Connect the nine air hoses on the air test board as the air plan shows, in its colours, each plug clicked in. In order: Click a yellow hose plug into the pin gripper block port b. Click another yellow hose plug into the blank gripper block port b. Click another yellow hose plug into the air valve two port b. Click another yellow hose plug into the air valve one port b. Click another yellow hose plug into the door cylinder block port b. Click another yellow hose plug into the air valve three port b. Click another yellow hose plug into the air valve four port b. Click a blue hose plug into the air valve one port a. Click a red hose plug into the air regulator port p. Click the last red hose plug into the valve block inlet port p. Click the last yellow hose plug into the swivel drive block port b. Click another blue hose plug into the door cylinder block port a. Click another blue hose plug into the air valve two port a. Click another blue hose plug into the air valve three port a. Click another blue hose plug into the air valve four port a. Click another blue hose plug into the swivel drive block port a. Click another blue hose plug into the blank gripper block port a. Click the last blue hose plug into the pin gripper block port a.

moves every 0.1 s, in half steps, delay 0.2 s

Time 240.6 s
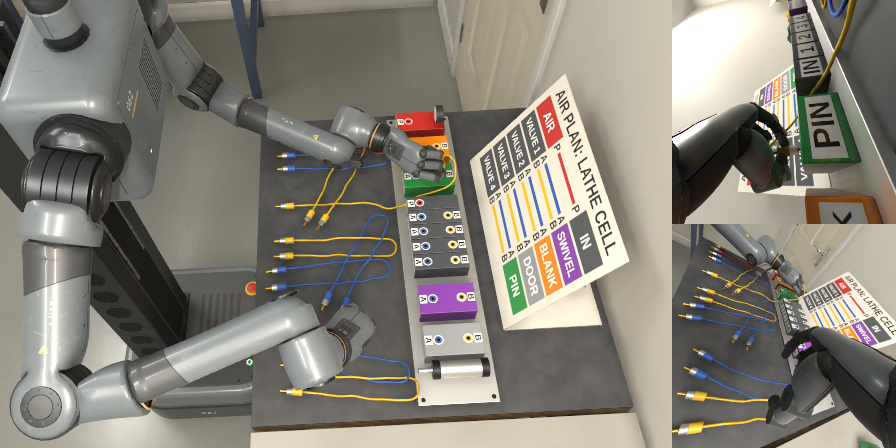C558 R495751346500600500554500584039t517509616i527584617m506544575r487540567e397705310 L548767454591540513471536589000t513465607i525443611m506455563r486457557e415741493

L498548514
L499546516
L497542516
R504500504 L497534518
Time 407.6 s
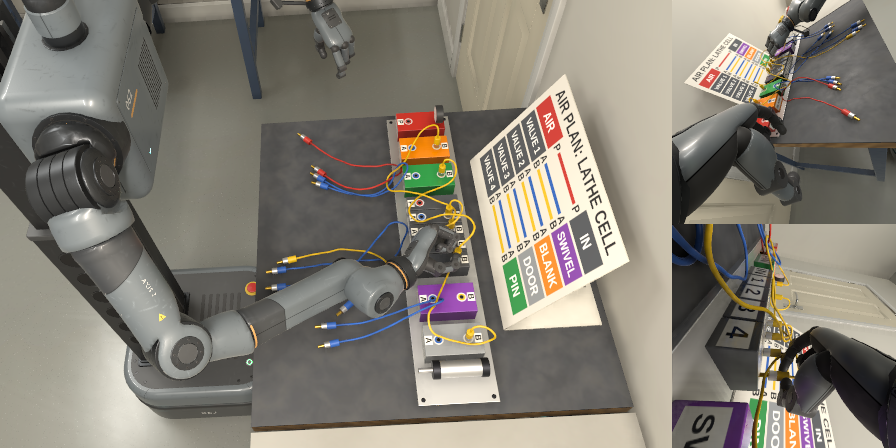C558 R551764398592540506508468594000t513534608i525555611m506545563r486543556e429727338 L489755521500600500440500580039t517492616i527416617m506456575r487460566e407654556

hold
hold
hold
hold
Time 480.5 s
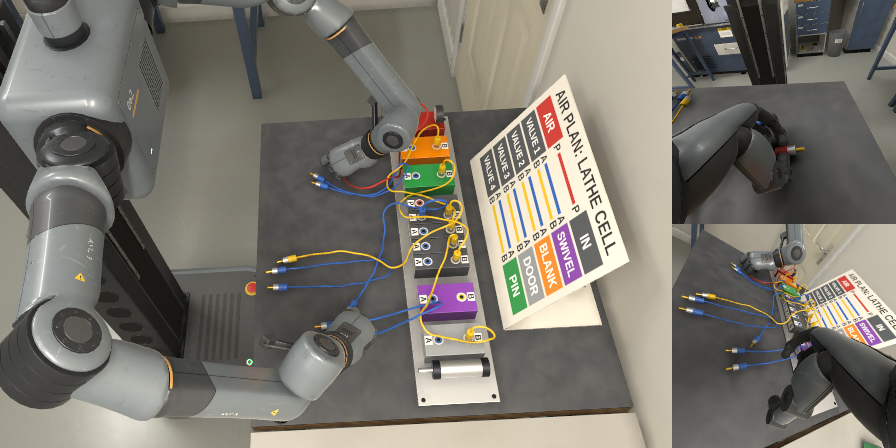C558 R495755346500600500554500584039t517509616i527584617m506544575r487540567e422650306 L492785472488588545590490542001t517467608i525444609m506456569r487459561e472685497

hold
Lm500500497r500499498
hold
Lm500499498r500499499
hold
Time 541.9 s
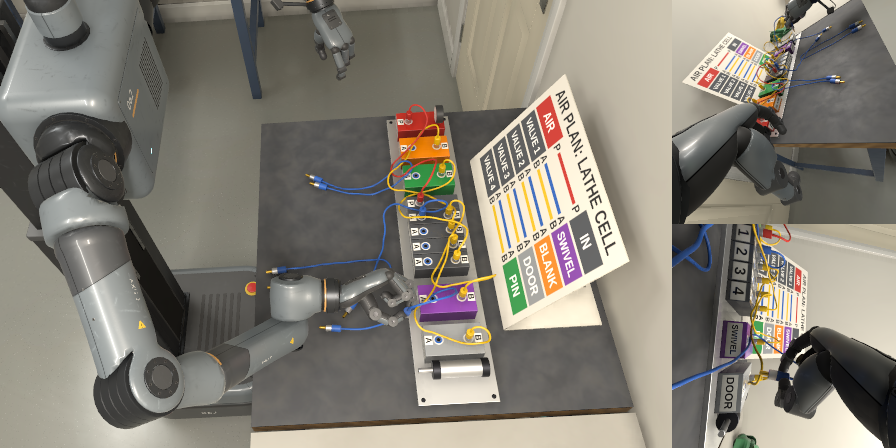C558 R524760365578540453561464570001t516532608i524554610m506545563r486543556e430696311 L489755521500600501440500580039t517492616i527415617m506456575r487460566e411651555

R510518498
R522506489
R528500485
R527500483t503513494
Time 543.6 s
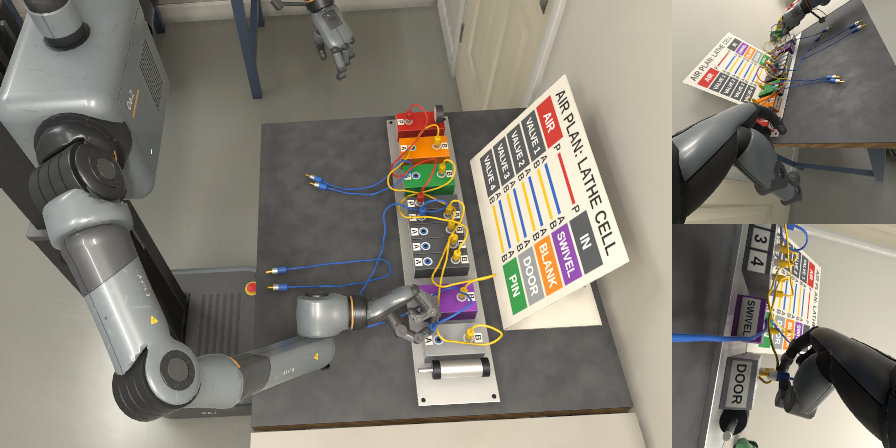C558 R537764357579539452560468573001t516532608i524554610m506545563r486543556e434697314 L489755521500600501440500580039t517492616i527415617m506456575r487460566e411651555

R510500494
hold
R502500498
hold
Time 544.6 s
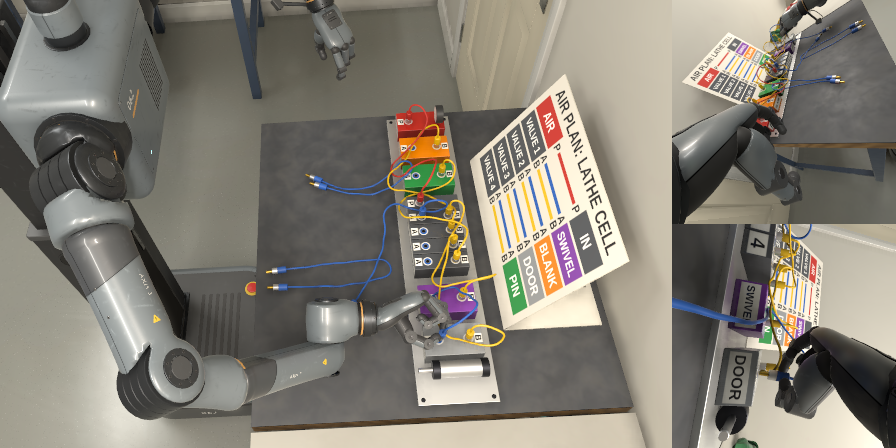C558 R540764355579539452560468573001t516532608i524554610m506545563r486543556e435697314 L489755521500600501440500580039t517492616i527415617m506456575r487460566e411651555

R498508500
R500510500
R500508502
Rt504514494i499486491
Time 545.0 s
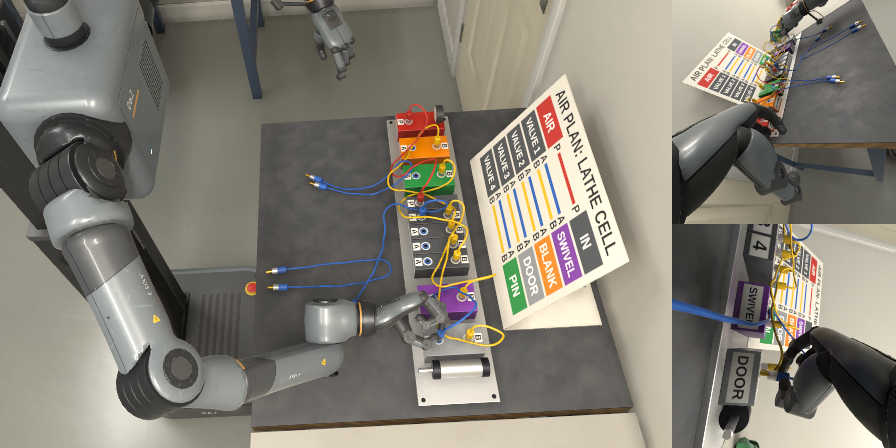C558 R540765355579539452560468573001t515532608i524554610m506545563r486543556e435698315 L489755521500600501440500580039t517492616i527415617m506456575r487460566e411651555

Rt504517492i499484489
Rt505519491i499482487
Rt505521489i498480485
Rt506523487i498478483
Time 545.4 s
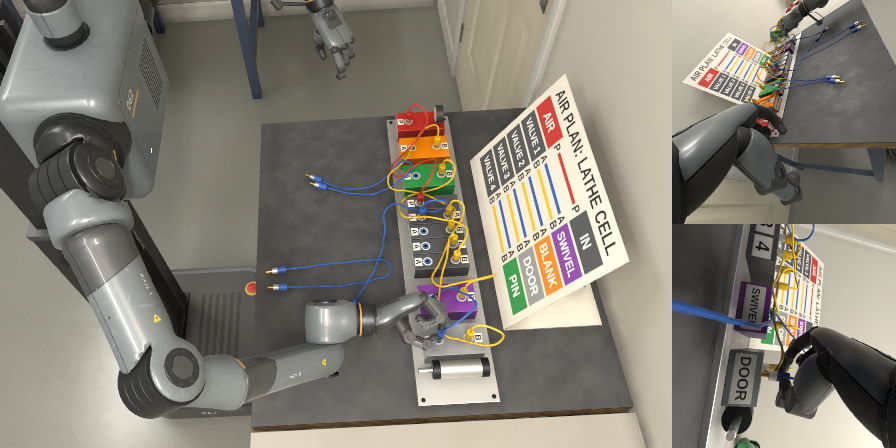C558 R540765355579539452560468573000t515532608i524554610m506545563r486543556e435698315 L489755521500600501440500580039t517492616i527415617m506456575r487460566e411651555

Rt507525486i498476481
R498504498t507525485
R496510496502500498500i498476480
R492518496504500496500
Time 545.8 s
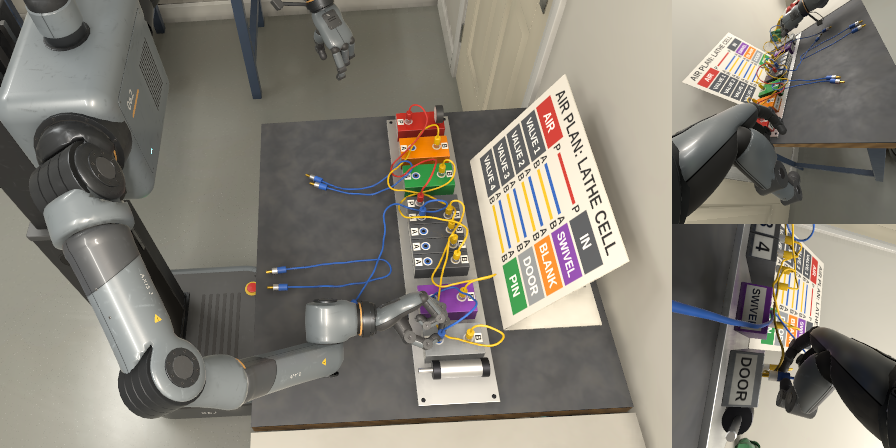C558 R540766355579539452560467573000t514533608i524554611m506545563r486543556e435698315 L489755521500600501440500580039t517492616i527415617m506456575r487460566e411651555

R492526494506500498500
R492532492506500500500
R490538488
R490544488e504510508
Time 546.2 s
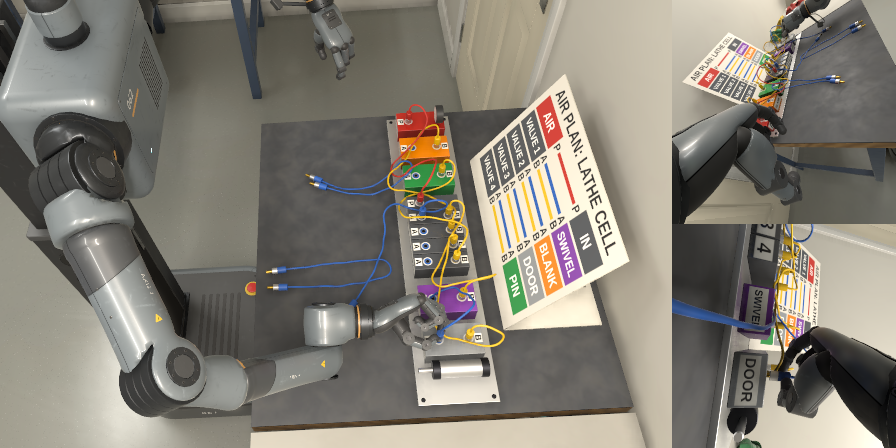C558 R539767355580538453559463572000t513534608i525554611m506545563r486543556e435700316 L489755521500600501440500580039t517492616i527415617m506456575r487460566e411651555

R490548486
R489544484
R489542484 L506500494
hold
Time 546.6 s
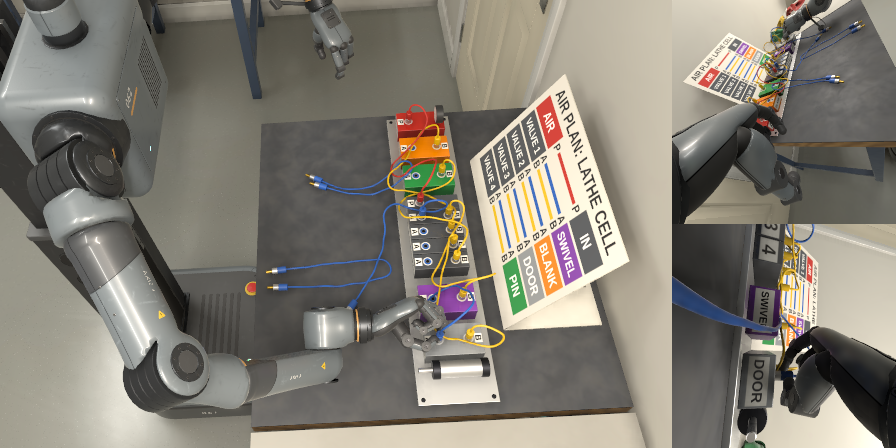C558 R539770355581537454558461571000t509537606i525555611m506545563r486543556e436702317 L489755522501600500440500580039t517492616i527415617m506456575r487460566e411651555

R494528488
R496518494
R498510498
R500506500
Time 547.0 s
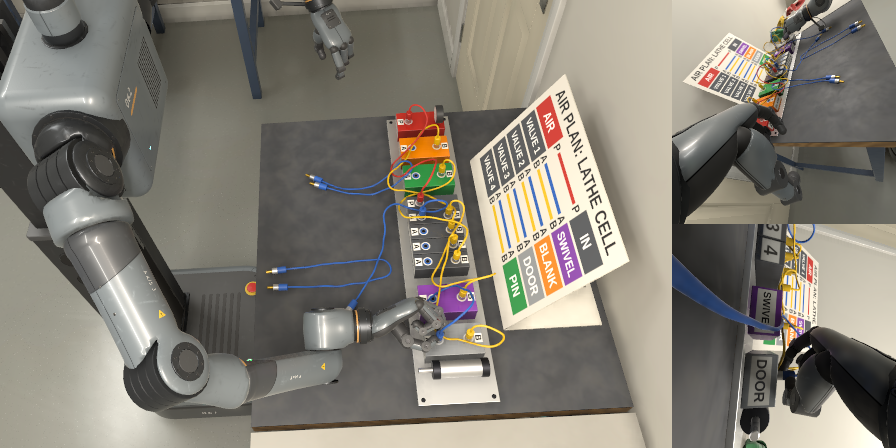C558 R539770355580538454559461571000t509538606i525556612m506545563r486543556e436701317 L489755521500600500440500580039t517492616i527415617m506456575r487460566e411651555

R500506500t512521487i498473478 L500498500
R500506500
hold
L500500500
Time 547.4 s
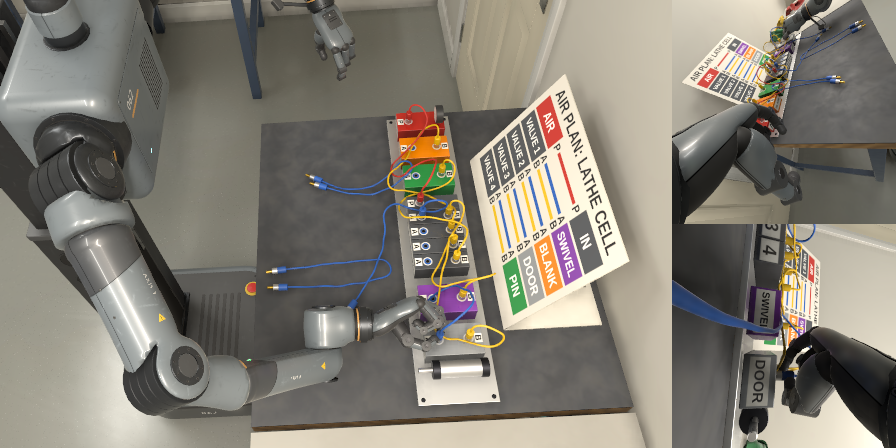C558 R539770355580538453560462571000t509537607i525555612m506545563r486543556e435701317 L489755521500600501440500580039t517492616i527415617m506456575r487460566e411651555

R500506498t511522487i498475480
R500504500t508513496i499484489m500500503r500499502
Rt506494505i501508502m500500506r500499505
R500502498t504478508i502527505m500498508r500497507
R498502498t504475507i503532505m500499508r500498507
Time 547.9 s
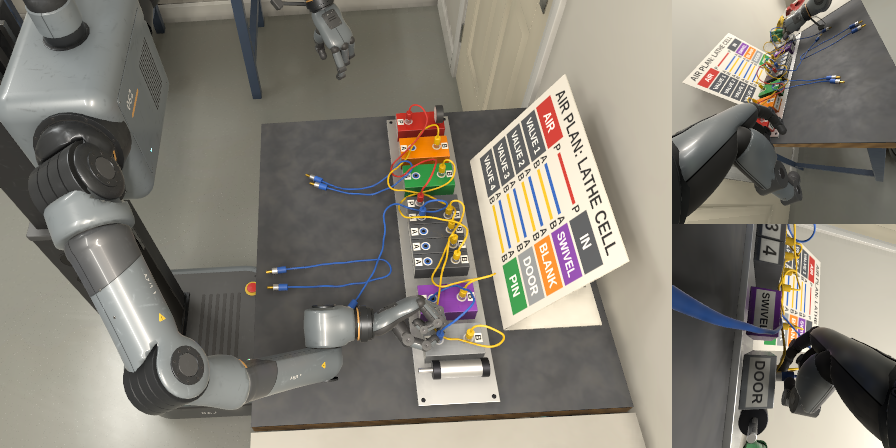C558 R539769355580538453560462571000t509536607i525555612m506545565r487542558e436701317 L489755521500600501440500580039t517492616i527415617m506456575r487460566e411651555

R500496500t505478504m500500506r500499505
R498490500t504488501i501509500r500500503 L500500498
R494480500500498502500t504493501i500501500
R490470502500496508500t502495500i500498500m500500501
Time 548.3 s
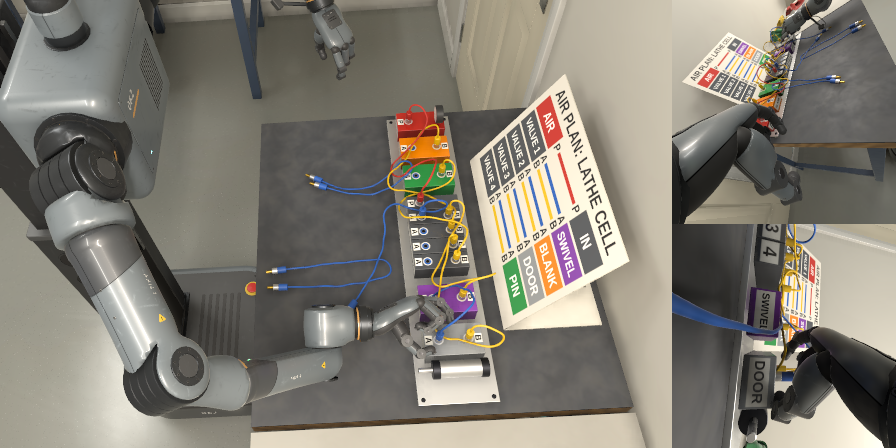C558 R539769356580539454560463571036t515512615i527585617m506544574r487540565e435700316 L489755521500600501440500580039t517492616i527415617m506456575r487460566e411651555

R486458502503492516500t500499500
R480452505503488524500
R472452507503488528500t499501500
R466454507503486530500
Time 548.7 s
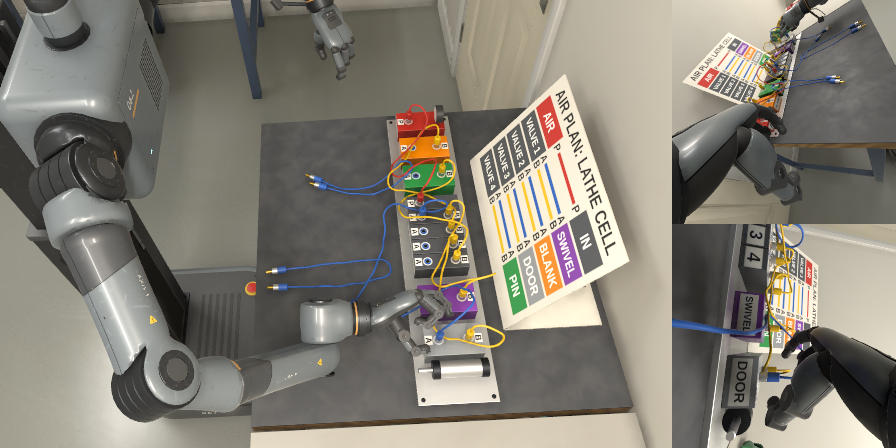C558 R536762356578546458559468574040t518507615i527584617m506544575r487540566e432691310 L489755521500600501440500580039t517492616i527415617m506456575r487460566e411651555

R460458507503486530500
R456462507503486530500
R458470505503488528500
R460476505503488524500
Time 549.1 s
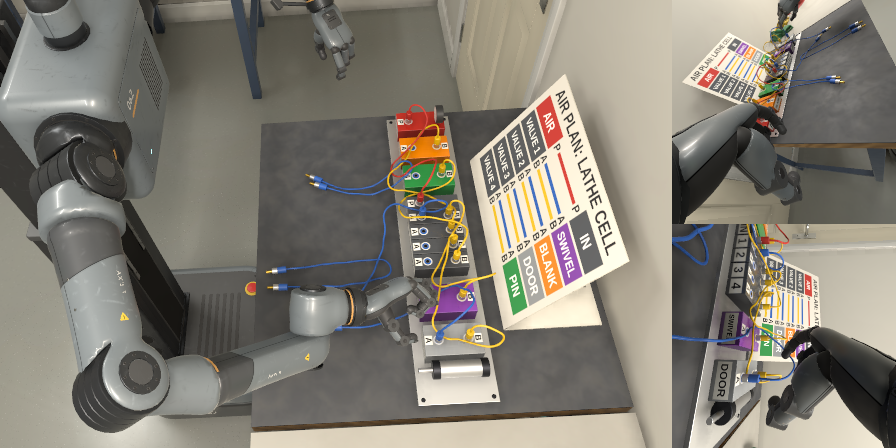C558 R528753358569563466558479579039t517508615i527584617m506544575r487540566e427675305 L489755521500600501440500580039t517492616i527415617m506456575r487460566e411651555

R466482505501490520500
R472486503501492516500
R486492502502496510500
hold
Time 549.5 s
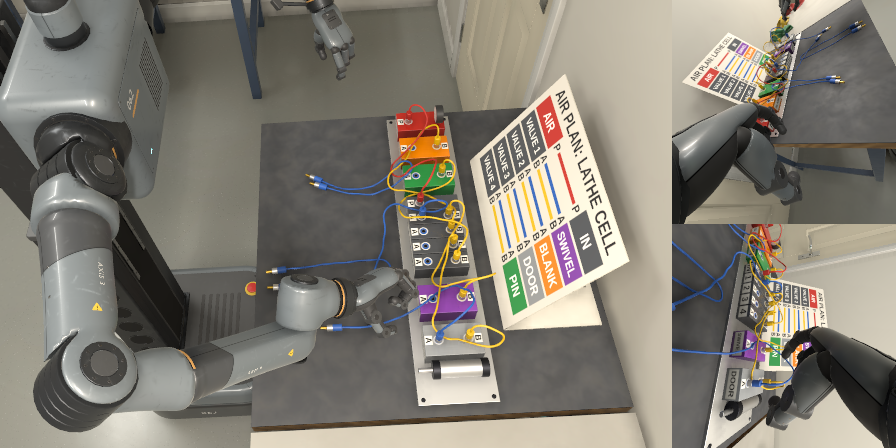C558 R519748360560575472554488583039t517508615i527584617m506544575r487540566e423665304 L489755521500600501440500580039t517492616i527415617m506456575r487460566e411651555

hold
hold
R493504516500500506500
R485508535504498514500
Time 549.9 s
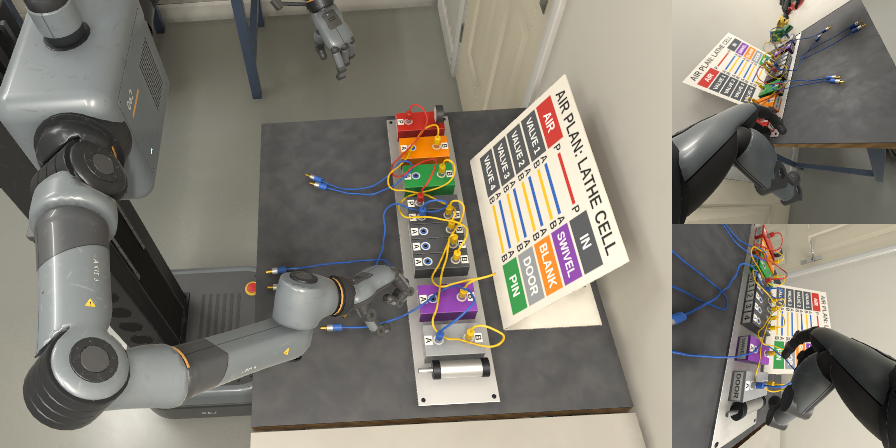C558 R518748360558577474553488584039t517508615i527584617m506544575r487540566e422665304 L489755521500600501440500580039t517492616i527415617m506456575r487460566e411651555

R480512555507498522500
R474516569509496528500e543492515
R471520579511496534500
R467520583511496536500
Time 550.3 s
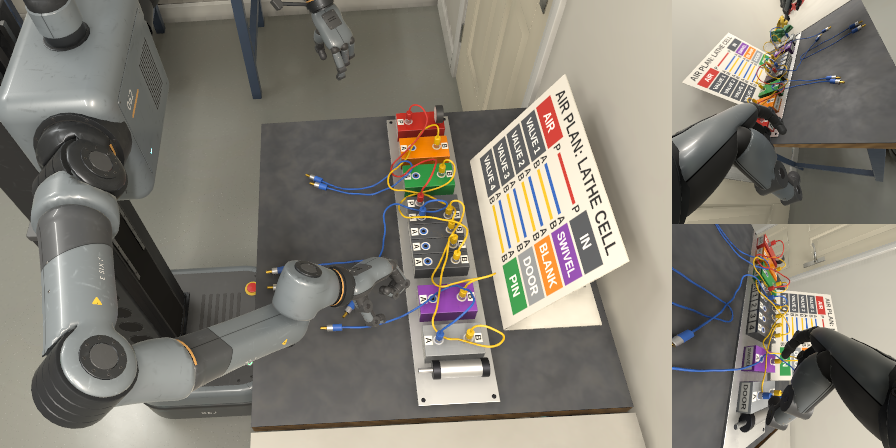C558 R514750369549585478553492584039t517508615i527584617m506544575r487540566e428664305 L489755521500600501440500580039t517492616i527415617m506456575r487460566e411651555

R465520587511494536500
R465520587511496536500 L500500500
R465520587511496538500
R465520587511496538500
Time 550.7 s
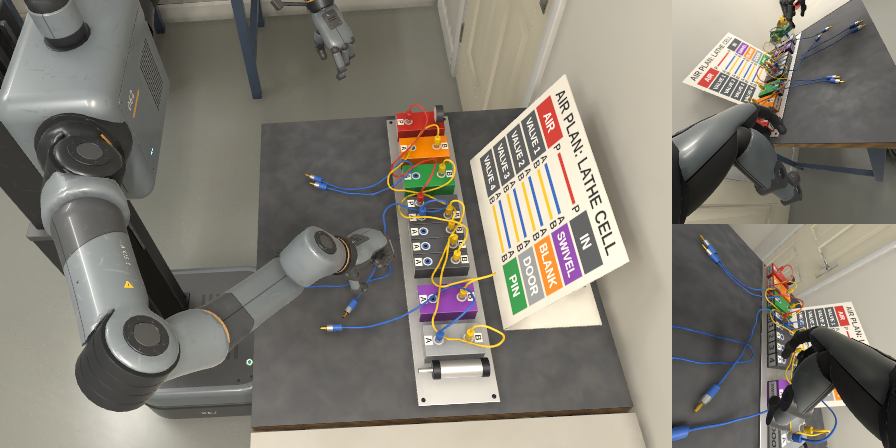C558 R507755388526596487551498586039t517508615i527584617m506544575r487540566e442663311 L489755521500600501440500580039t517492616i527415617m506456575r487460566e411651555

R467520587511496536500e572490554
R467520587511496536500e574486566
R467520587513496536500
R467520583511496536500
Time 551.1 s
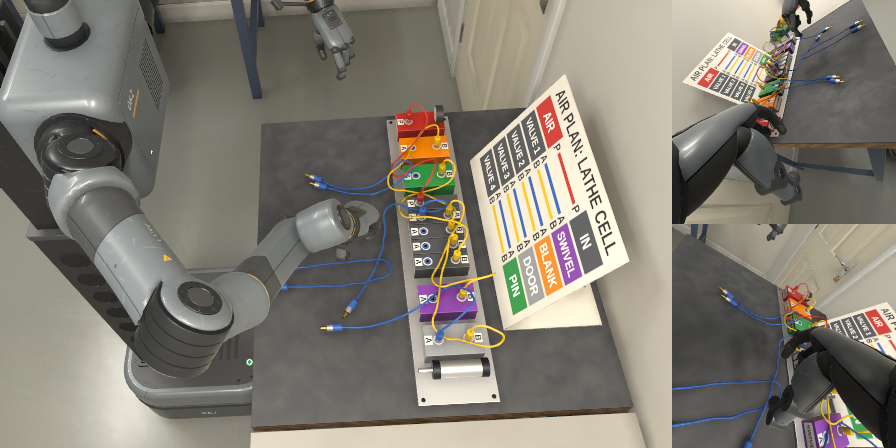C558 R498760407499600496548504587039t517508615i527584617m506544575r487540566e457661323 L489755521500600501440500580039t517492616i527415617m506456575r487460566e411651555

R470518571509496530500
R476516559509498524500
R474516555509498524500e550446616
R478520553509498522500e552416680
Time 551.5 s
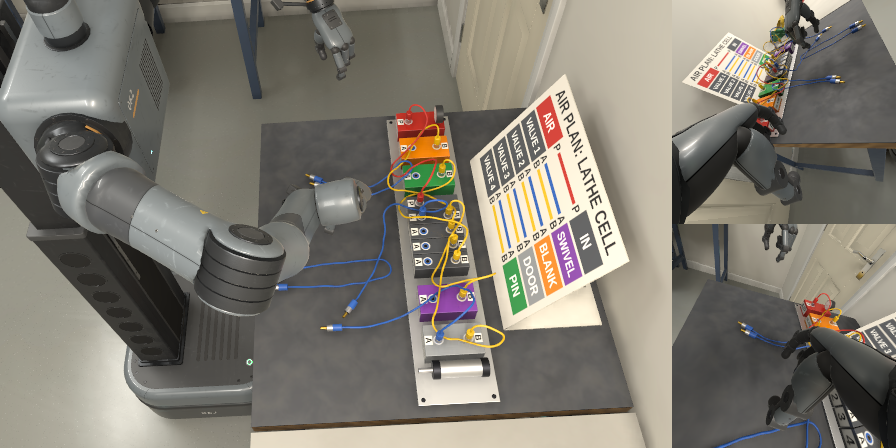C558 R491764425475597503544508589039t517508615i527584617m506544575r487540566e470658339 L489755521500600501440500580039t517492616i527415617m506456575r487460566e411651555

R488524554507498520500
R484528559505498522500e518504621
R474536557505498518500e513550544
R476540549e510562500
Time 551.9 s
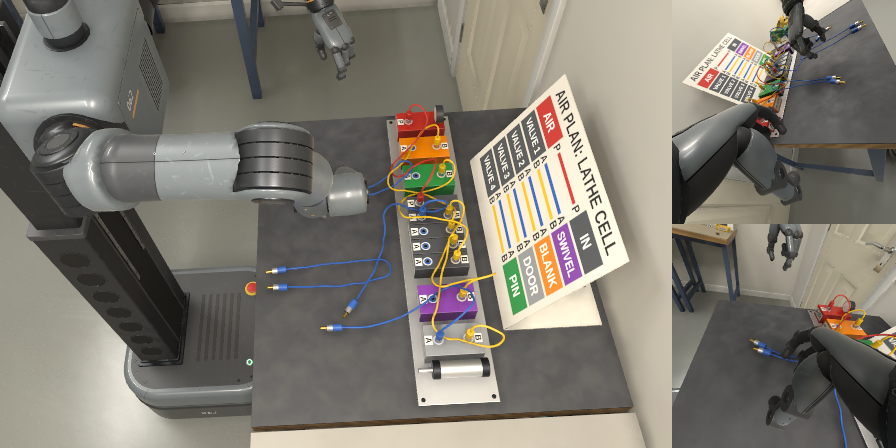C558 R486769437459591509541510591039t517508615i527584617m506544575r487540566e478648373 L489755521500600501440500580039t517492616i527415617m506456575r487460566e411651555

R483536533e508558488
R489528522e504540490
R496516514e502522498
R498506506
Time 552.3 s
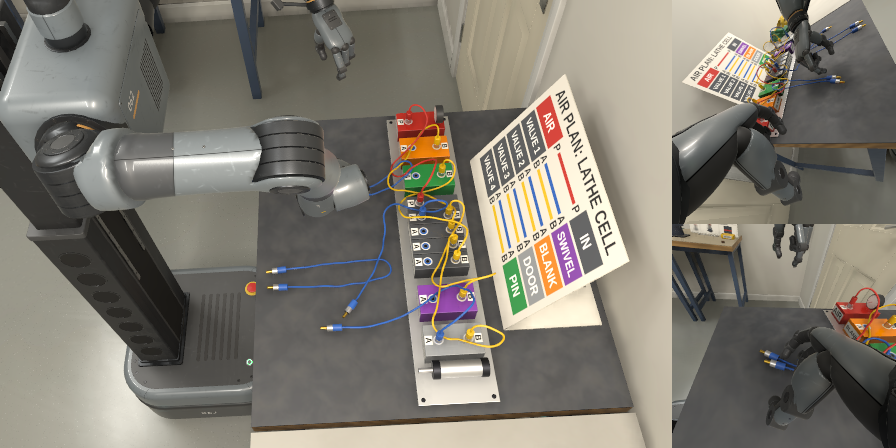C558 R482776446454588510540511591039t517508615i527584617m506544575r487540566e480659374 L489755521500600501440500580039t517492616i527415617m506456575r487460566e411651555

hold
hold
hold
hold
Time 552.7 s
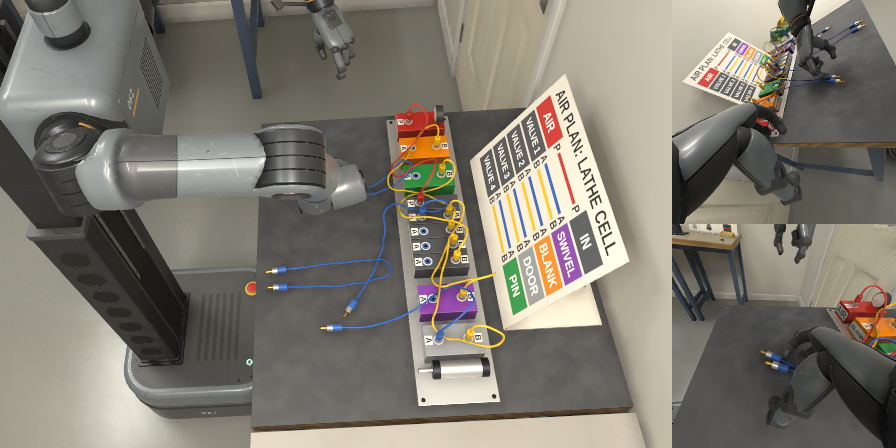C558 R481778448454588510540510591039t517508615i527584617m506544575r487540566e480660374 L489755521500600501440500580039t517492616i527415617m506456575r487460566e411651555

R506508502500494500500
R510516502500490500500
R508518502500492500500
R504516498
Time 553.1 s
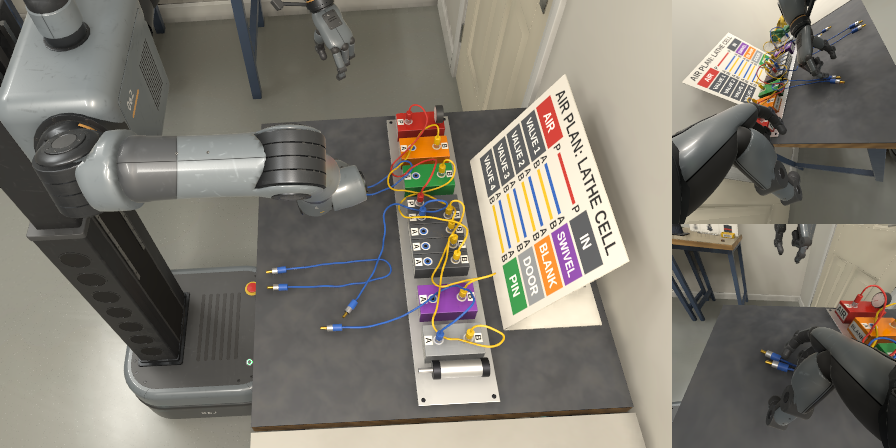C558 R482779448454588509537510592039t517508615i527584617m506544575r487540566e480660379 L489755521500600501440500580039t517492616i527415617m506456575r487460566e411651555

R498512490
R494506486
R491502482e501506472
R493502482e501506466
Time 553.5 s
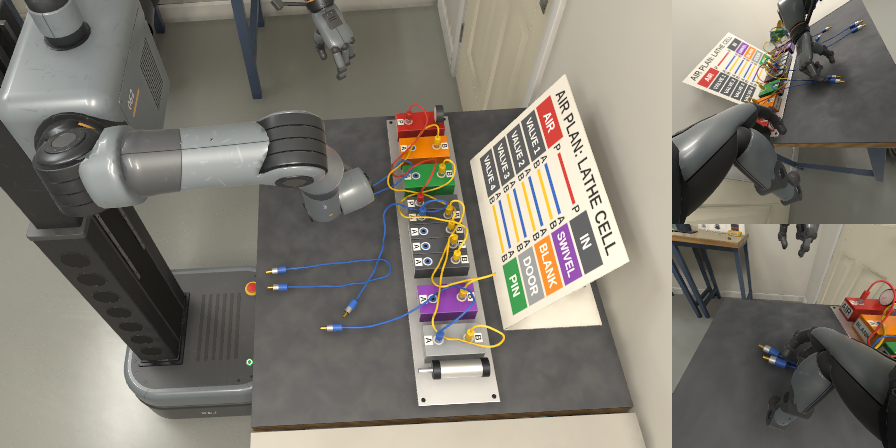C558 R482782447454588508535510593039t517508615i527584617m506544575r487540566e480662379 L489755521500600501440500580039t517492616i527415617m506456575r487460566e411651555

R491504482e501510474
R491506484 Le500500500
hold
R498502498
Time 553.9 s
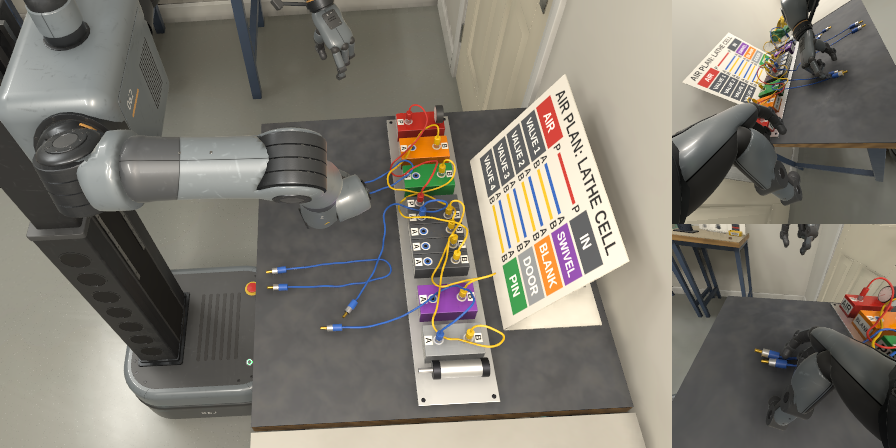C558 R481782443454588508535510593039t517508615i527584617m506544575r487540566e480663373 L489755521500600501440500580039t517492616i527415617m506456575r487460566e412651555

R500502500i500499501
hold
hold
R500502506500494500500
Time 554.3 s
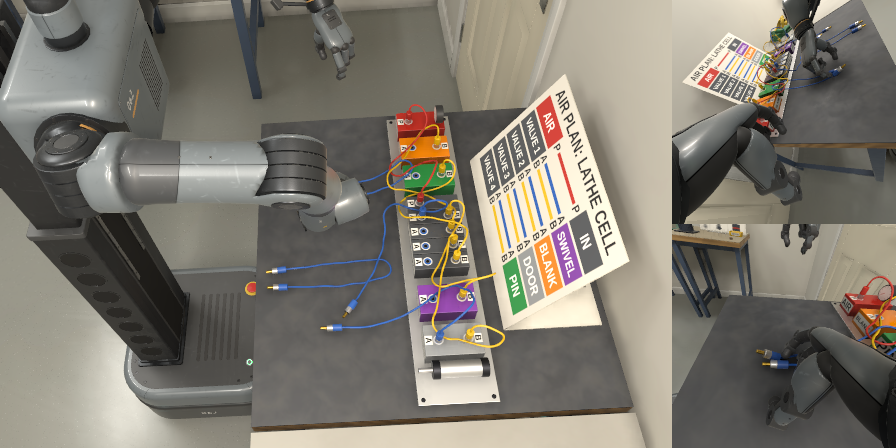C558 R481783443454588508535510593039t517508615i527584617m506544575r487540566e480663373 L489755521500600501440500580039t517492616i527415617m506456575r487460566e411651555

R504502514500486500500
R507502522498480500500
R507502530498474500500e494500568
R509502538500470500500e496518550
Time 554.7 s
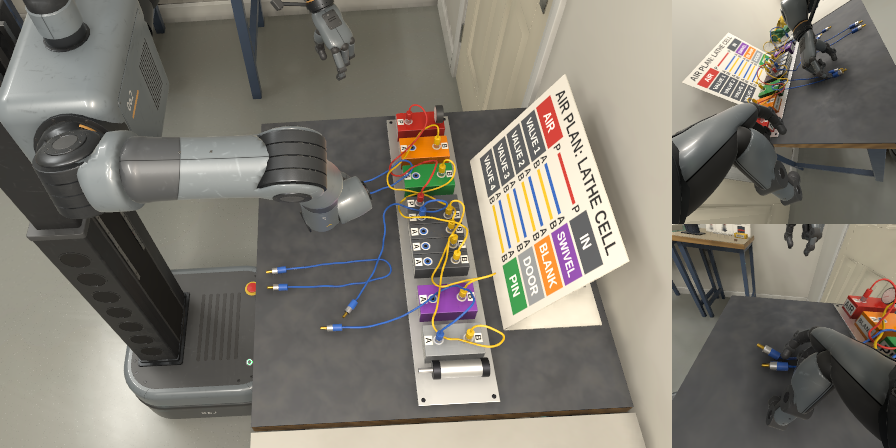C558 R481783444454588506529509595039t517508615i527582617m506544575r487540566e480662381 L489755521500600501440500580039t517492616i527415617m506456575r487460566e411651555

R509502538500470500500i500503500e493528538
R507502530498474502500i500504500e493528530
R505500522498480502500e495522518
R502496514500488500500i500505501e498512508
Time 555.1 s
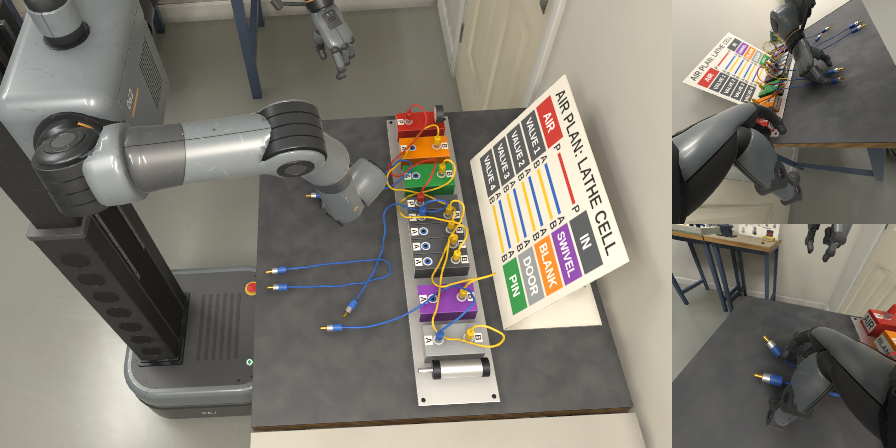C558 R483783451454588495508509599038t517508615i527581617m506544575r487540566e478666390 L489755521500600501440500580039t517492616i527415617m506456575r487460566e411651555

R498490506e500496496
R500484500e502488488
R500484498i500499500e504492490
R500490500e502496494
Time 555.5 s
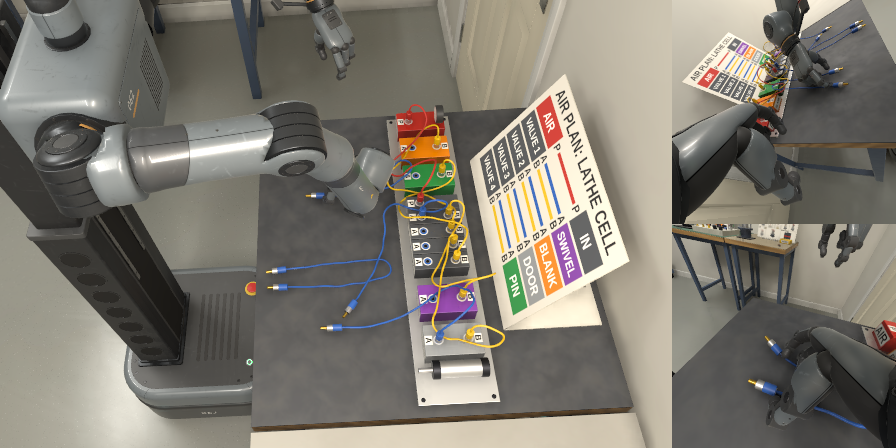C558 R484781453454588492501510600041t517508615i527586618m506544575r487540566e478667390 L489755521500600501440500580039t517492616i527415617m506456575r487460566e411651555

Ri500498499
hold
Ri500499500
hold
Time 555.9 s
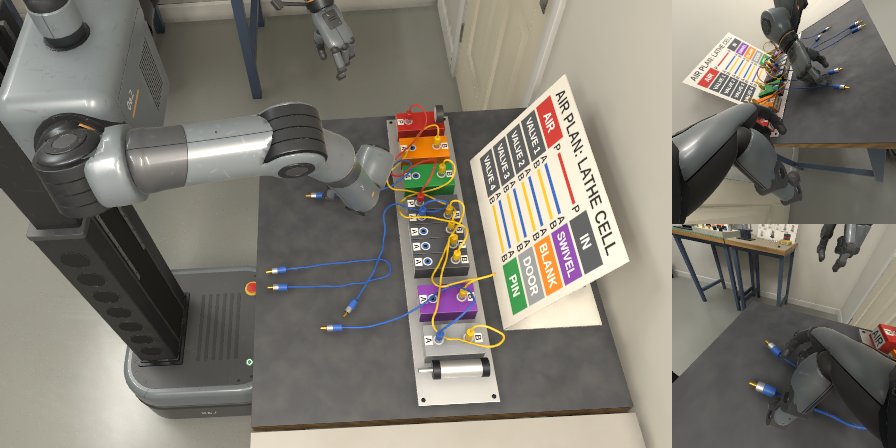C558 R484780453454588492501510600040t517508615i527584617m506544575r487540566e479666389 L489755521500600501440500580039t517492616i527415617m506456575r487460566e411651555

R498502496
R496506494e502508486
R496508492e502508486
R496508492500500498500e502506488
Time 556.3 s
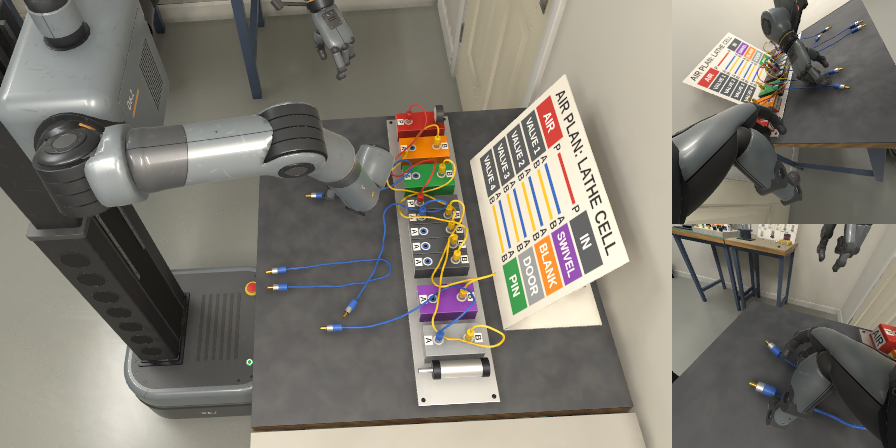C558 R483780453454588492501510600039t517508615i527584617m506544575r487540566e479667388 L489755521500600501440500580039t517492616i527415617m506456575r487460566e411651555

R496506494e502506486
R496506494e501510484
R496508494500498500500e502516486
R496510494e500512488
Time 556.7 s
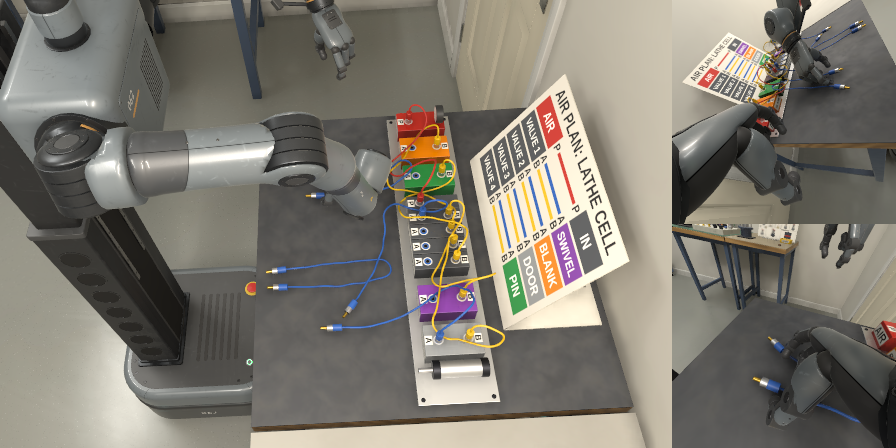C558 R483782451455589492501510599039t517508615i527584617m506544575r487540566e479669385 L489755521500600501440500580039t517492616i527415617m506456575r487460566e411651555

R498510494e500512488
R498508494500500498500e500508486
R500500500500500500500e498494502
R500498500e500496510
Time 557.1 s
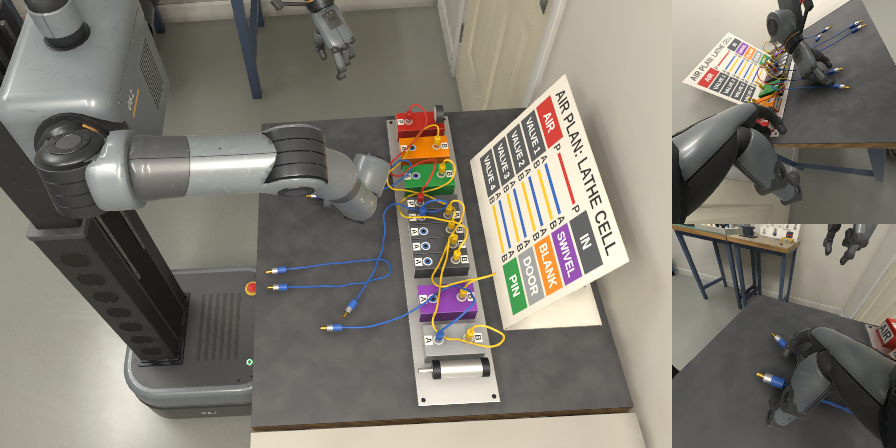C558 R482783450455589491500510600039t517508615i527584617m506544575r487540566e479671382 L489755521500600501440500580039t517492616i527415617m506456575r487460566e411651555

hold
hold
R500500500
hold
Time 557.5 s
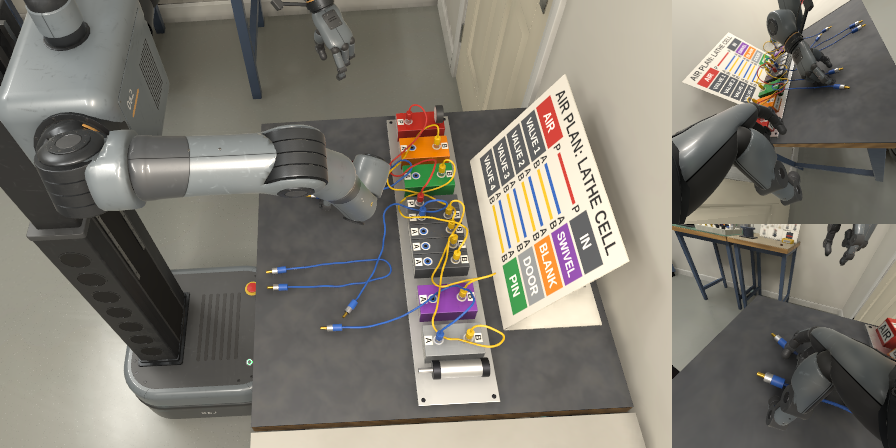C558 R482783450454589491500510600039t517508615i527584617m506544575r487540566e479671383 L489755521500600501440500580039t517492616i527415617m506456575r487460566e411651555

hold
hold
R500502500500500498500t501506493i500495493
R500504500e500504494
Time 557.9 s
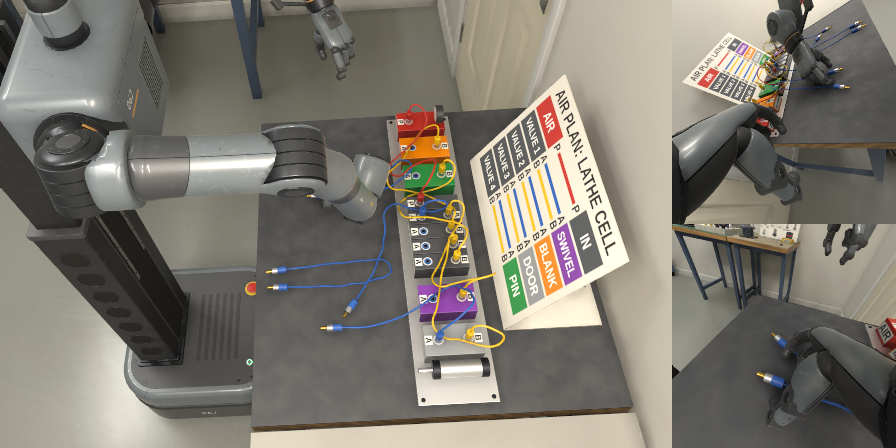C558 R482783450455589491500510600039t517508615i527584617m506544575r487540566e479671383 L489755521500600501440500580039t517492616i527415617m506456575r487460566e411651555

R500506498i500496493e500510490
R500506498t500505497i500496497e500512492
R500504500t499505499i499495499e500512492
R500504500e500512492
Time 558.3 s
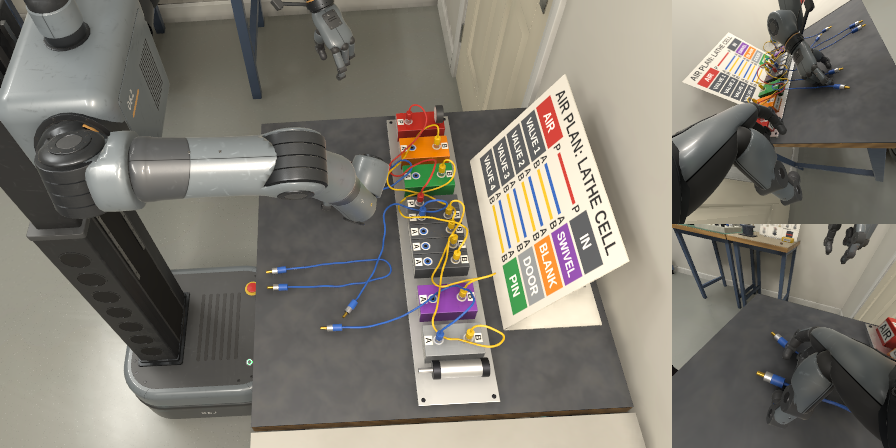C558 R482784450455589491500510600031t518514609i527578610m506544575r487540566e479672382 L489755521500600501440500580039t517492616i527415617m506456575r487460566e411651555

Rt500505500i500495500
Ri499495500
R500500500i499495500
Rt500502500i500495500
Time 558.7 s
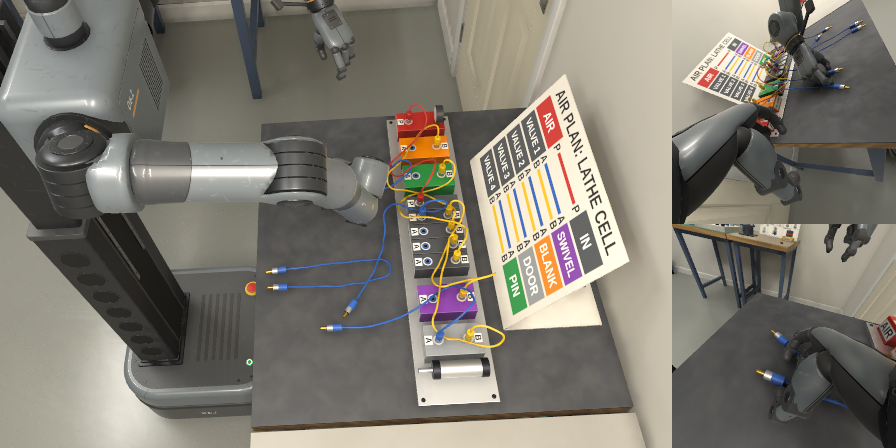C558 R482785450455589491500510600022t517520608i526573609m506544575r487540566e479674381 L489755521500600501440500580039t517492616i527415617m506456575r487460566e411651555

Rt500502500i500495500
Rt500503500i500495500
Rt500503500i500495500
Rt500504500i500495500
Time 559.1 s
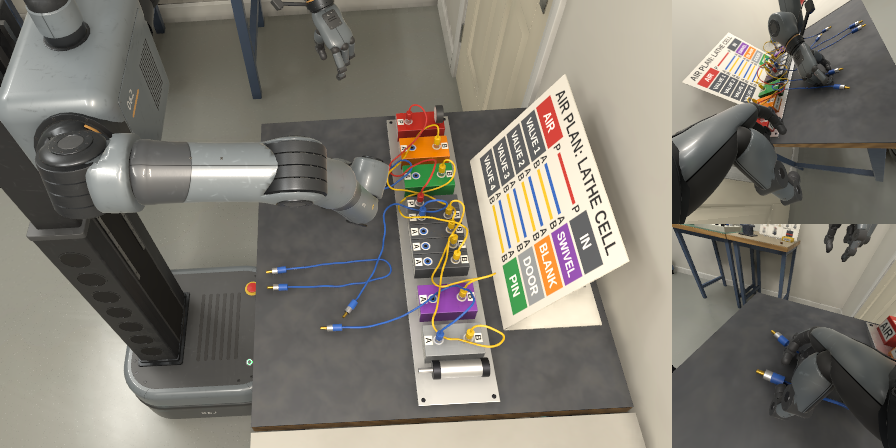C558 R482785450455589491500510600016t518523608i526566609m506544575r487540566e479674381 L489755521500600501440500580039t517492616i527415617m506456575r487460566e411651555

Rt500504500i500495500
Rt500504500i500495500
Rt500504500i500495500
Rt500504500i500495500
